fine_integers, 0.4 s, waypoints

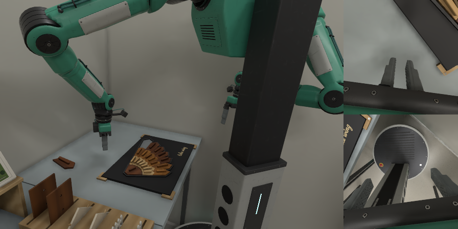R 177 -131 179, -3 15 -99, 12 -98 -16, 110. L 285 458 72, 0 0 -100, -100 2 0, 19. Base. Camera -623 543 561, 86 -38 -34, -38 -92 7
17679,-13121,17906,-29803,-1750,245,11000,28546,45822,7208,-21991,22432,56,1909,0,0,0

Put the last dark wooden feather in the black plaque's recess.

17678,-13118,17908,-29794,-1750,247,11000,28602,56863,7129,-13269,28422,115,1909,0,-5,-3
